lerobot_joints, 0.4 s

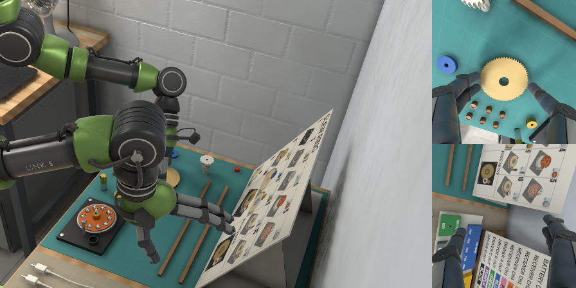R joints -17 19 88 0 -109 0, 639 -47 234, 59 19 -78, 75 23 62, 126, tips 0 -75 146, 12 74 147, -12 74 147. L joints 23 8 70 40 -85 76, 483 312 26, 0 0 -100, 26 -97 0, 80, tips 0 49 145, 12 -47 147, -12 -47 147. Torso joints 839. Camera 736 -551 854, -11 77 -62, 97 23 11
{"right_j1.pos": -17.1, "right_j2.pos": 19.5, "right_j3.pos": 87.8, "right_j4.pos": 0.2, "right_j5.pos": -108.6, "right_j6.pos": -0.5, "right_grip.pos": 100, "right_thumb_x.pos": 0.0, "right_thumb_y.pos": -74.9, "right_thumb_z.pos": 145.6, "right_index_x.pos": 11.5, "right_index_y.pos": 73.7, "right_index_z.pos": 146.7, "right_middle_x.pos": -11.5, "right_middle_y.pos": 73.7, "right_middle_z.pos": 146.7, "left_j1.pos": 22.6, "left_j2.pos": 7.8, "left_j3.pos": 69.6, "left_j4.pos": 39.7, "left_j5.pos": -85.0, "left_j6.pos": 76.1, "left_grip.pos": 63, "left_thumb_x.pos": 0.0, "left_thumb_y.pos": 49.5, "left_thumb_z.pos": 145.2, "left_index_x.pos": 11.5, "left_index_y.pos": -47.3, "left_index_z.pos": 146.9, "left_middle_x.pos": -11.5, "left_middle_y.pos": -47.3, "left_middle_z.pos": 147.0, "t1.pos": 839.0}

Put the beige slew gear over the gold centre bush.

{"right_j1.pos": -17.1, "right_j2.pos": 19.4, "right_j3.pos": 87.9, "right_j4.pos": 0.2, "right_j5.pos": -108.6, "right_j6.pos": -0.5, "right_grip.pos": 100, "right_thumb_x.pos": 0.0, "right_thumb_y.pos": -74.8, "right_thumb_z.pos": 145.6, "right_index_x.pos": 11.5, "right_index_y.pos": 73.6, "right_index_z.pos": 146.8, "right_middle_x.pos": -11.5, "right_middle_y.pos": 73.6, "right_middle_z.pos": 146.7, "left_j1.pos": 22.7, "left_j2.pos": 8.0, "left_j3.pos": 68.3, "left_j4.pos": 40.1, "left_j5.pos": -84.2, "left_j6.pos": 75.1, "left_grip.pos": 62, "left_thumb_x.pos": 0.0, "left_thumb_y.pos": 47.0, "left_thumb_z.pos": 145.6, "left_index_x.pos": 11.5, "left_index_y.pos": -45.4, "left_index_z.pos": 146.9, "left_middle_x.pos": -11.5, "left_middle_y.pos": -46.0, "left_middle_z.pos": 147.0, "t1.pos": 839.0}
